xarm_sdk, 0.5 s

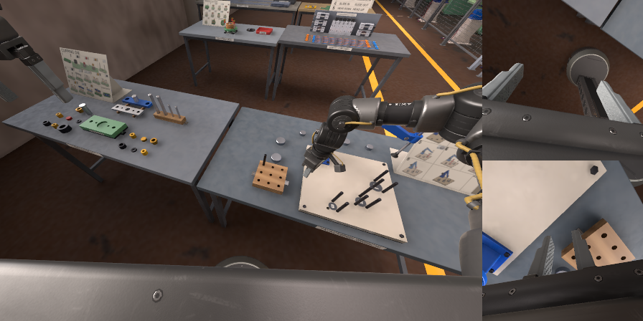R 504 -269 109, -1 0 -100, -67 74 1, 28. L 420 435 492, 0 0 -100, 0 -100 0, 110. Base. Head 2 52. Camera 125 3 671, 61 2 -79, 3 -100 0
right.set_servo_cartesian([504.0, -268.6, 109.1, 179.7, -0.3, -137.7])
right.set_gripper_position(218)
left.set_servo_cartesian([419.6, 435.3, 491.6, -180.0, 0.0, 0.0])
left.set_gripper_position(850)
base.move(0.0, 0.0, 0.0)
head.move(1.8, 52.5)

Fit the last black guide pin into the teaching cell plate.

right.set_servo_cartesian([570.9, -160.6, 112.6, 180.0, 0.0, -126.8])
left.set_servo_cartesian([419.7, 435.0, 491.6, -180.0, 0.0, 0.0])
